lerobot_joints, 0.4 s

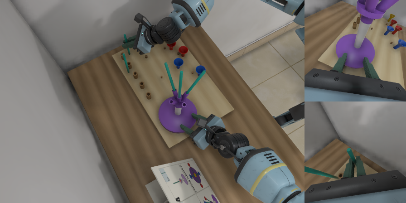R joints 125 63 -110 87 -143 52 -99, 677 -535 85, 71 -42 -57, -51 -86 0, 9. L joints 127 6 -116 87 67 -17 39, 560 -156 49, 33 -71 -62, -91 -42 0, 49. Torso joints 379. Base. Camera 738 106 973, -8 -38 -92, -94 33 -6
{"right_j1.pos": 124.9, "right_j2.pos": 63.1, "right_j3.pos": -109.7, "right_j4.pos": 86.7, "right_j5.pos": -143.1, "right_j6.pos": 51.8, "right_j7.pos": -99.5, "right_grip.pos": 8, "left_j1.pos": 126.8, "left_j2.pos": 5.8, "left_j3.pos": -116.3, "left_j4.pos": 86.8, "left_j5.pos": 66.6, "left_j6.pos": -16.8, "left_j7.pos": 39.5, "left_grip.pos": 45, "t1.pos": 378.6, "forward.pos": 0.0, "left.pos": 0.0, "turn_left.pos": 0.0}

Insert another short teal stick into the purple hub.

{"right_j1.pos": 126.0, "right_j2.pos": 63.2, "right_j3.pos": -109.3, "right_j4.pos": 86.8, "right_j5.pos": -141.7, "right_j6.pos": 52.6, "right_j7.pos": -101.1, "right_grip.pos": 0, "left_j1.pos": 126.7, "left_j2.pos": 4.4, "left_j3.pos": -118.2, "left_j4.pos": 85.5, "left_j5.pos": 69.2, "left_j6.pos": -16.4, "left_j7.pos": 37.7, "left_grip.pos": 45, "t1.pos": 378.0, "forward.pos": 0.1, "left.pos": 0.0, "turn_left.pos": 0.0}
